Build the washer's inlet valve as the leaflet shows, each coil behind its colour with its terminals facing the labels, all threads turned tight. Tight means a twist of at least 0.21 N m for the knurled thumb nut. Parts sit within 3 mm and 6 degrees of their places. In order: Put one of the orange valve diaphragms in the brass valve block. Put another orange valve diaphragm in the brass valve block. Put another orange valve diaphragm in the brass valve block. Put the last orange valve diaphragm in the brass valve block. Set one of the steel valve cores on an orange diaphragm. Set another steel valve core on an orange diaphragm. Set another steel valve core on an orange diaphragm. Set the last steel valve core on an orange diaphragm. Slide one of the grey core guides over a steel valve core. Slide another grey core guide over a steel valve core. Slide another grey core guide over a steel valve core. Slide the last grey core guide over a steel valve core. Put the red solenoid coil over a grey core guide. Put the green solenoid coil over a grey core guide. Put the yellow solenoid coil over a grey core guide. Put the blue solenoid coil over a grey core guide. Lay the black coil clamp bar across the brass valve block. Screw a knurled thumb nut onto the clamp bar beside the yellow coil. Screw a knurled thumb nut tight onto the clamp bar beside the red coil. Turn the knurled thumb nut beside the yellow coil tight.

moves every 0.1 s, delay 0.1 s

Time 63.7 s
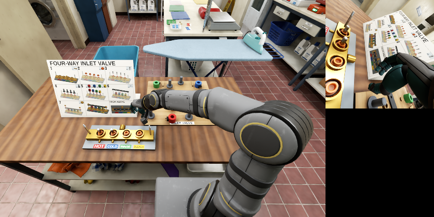C549 R472628354492599510424487564031t513517604i520561605m505561605e543550280

R579509544499519500500
R578513544499519500500
R577516543499518500500
R575518542499518500500
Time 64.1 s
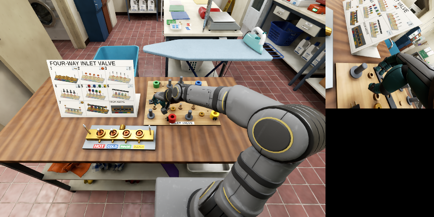C549 R496630367493599510438488577031t513517604i520561605m505561605e550552281

R571519539499517500500
R557520531499514500500
R541521522499510499500
R523516512
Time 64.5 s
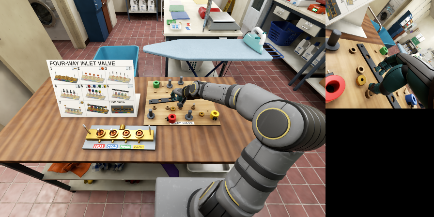C549 R518636379495599510453489587031t513517604i520561605m505561605e555555287

R511510506
hold
hold
hold
